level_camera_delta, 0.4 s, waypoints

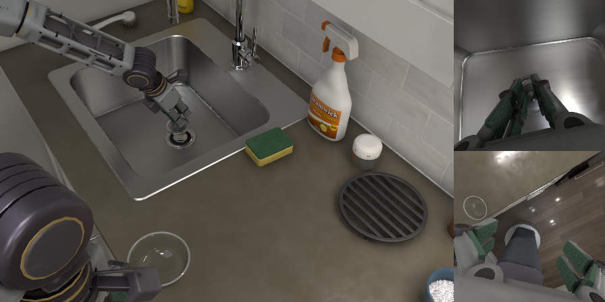R -145 509 198, 0 100 0, -19 0 -98, 112. L -133 904 988, 32 91 28, 70 -2 -72, 19. Camera 1737, 0 73 69, 100 0 0

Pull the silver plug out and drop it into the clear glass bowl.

R500500500500500500500 L506401385500511501481
